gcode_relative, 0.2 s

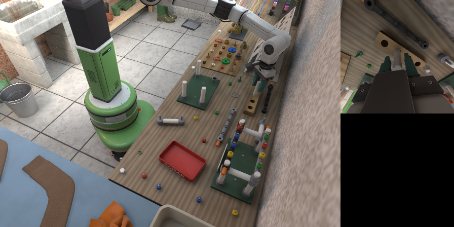R 921 18 88, -1 0 -100, 70 -71 0, 39. Base. Camera 895 -963 837, -29 61 -74, 90 43 1

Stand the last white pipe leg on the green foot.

G91 G1 X0.0 Y0.0 Z0.0 A0.0 B0.0 C0.0 S32.8
